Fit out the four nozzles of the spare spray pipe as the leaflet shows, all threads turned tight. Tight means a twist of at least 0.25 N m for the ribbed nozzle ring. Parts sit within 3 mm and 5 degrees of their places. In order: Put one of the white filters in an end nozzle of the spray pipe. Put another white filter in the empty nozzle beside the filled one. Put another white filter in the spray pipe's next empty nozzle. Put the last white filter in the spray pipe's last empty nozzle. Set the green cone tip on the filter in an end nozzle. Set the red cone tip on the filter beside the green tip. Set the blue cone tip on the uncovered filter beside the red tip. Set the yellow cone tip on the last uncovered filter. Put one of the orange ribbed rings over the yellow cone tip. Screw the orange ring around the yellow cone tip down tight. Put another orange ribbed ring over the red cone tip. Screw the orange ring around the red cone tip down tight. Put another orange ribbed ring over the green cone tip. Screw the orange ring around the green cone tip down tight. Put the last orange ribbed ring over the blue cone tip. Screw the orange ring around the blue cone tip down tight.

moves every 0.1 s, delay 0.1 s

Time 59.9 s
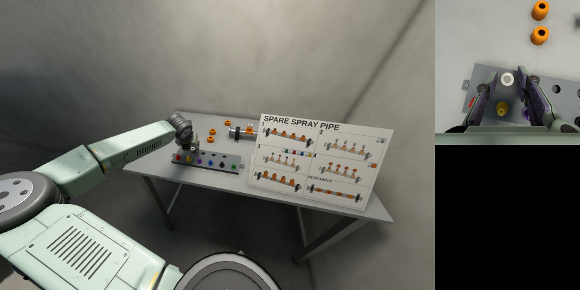C540 R470623383502585553600500495039e422560274

R500500500500500500481
hold
hold
hold
hold
hold
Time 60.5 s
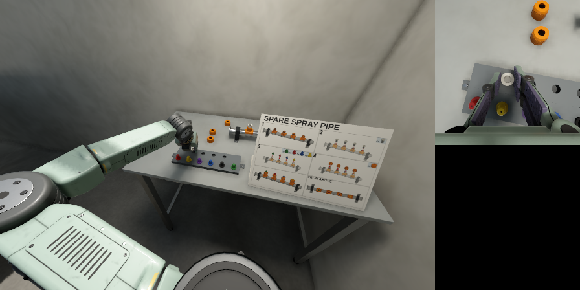C540 R470623383502585553600500495025e422560274

hold
R500500500500500500492
hold
hold
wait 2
R500488500
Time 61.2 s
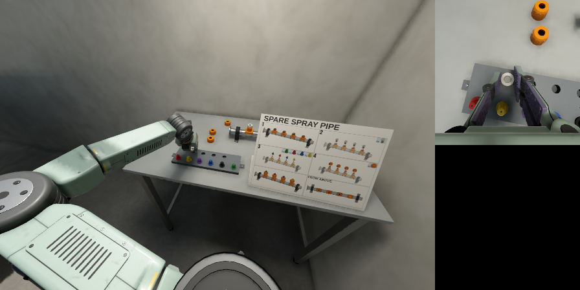C540 R470623383502585553600500495024e422560274

R501477502
R503468510500501500504
R508468521
R517471531500502500500
R527474537500503500500
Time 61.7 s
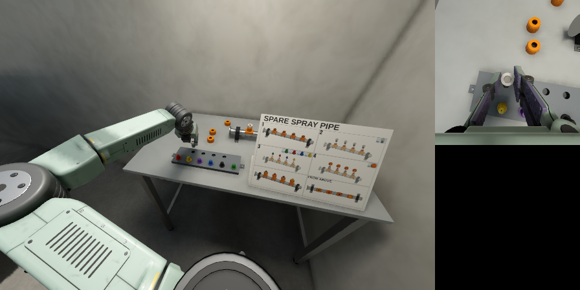C540 R472610389503585553600500494024e426555280

R536477536501503500500
R542480534501503500500
R546484529
R550486527501502500500
R551488524501503500500
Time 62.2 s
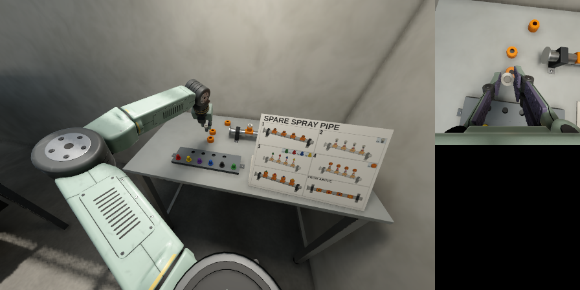C540 R492600406506585552599500489024e441552300

R552490521500503500500
R553492518500503500500
R554493516501503500500
R554494513501503500500
R555494512501503500500
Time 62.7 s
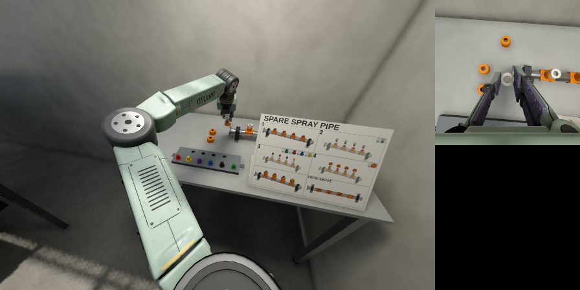C540 R517596415508585552599500484024e456551312

R557495510501503500500
R557496509500503500500
R556496506500503500500
R557497505500503500500
R557497503501503500500
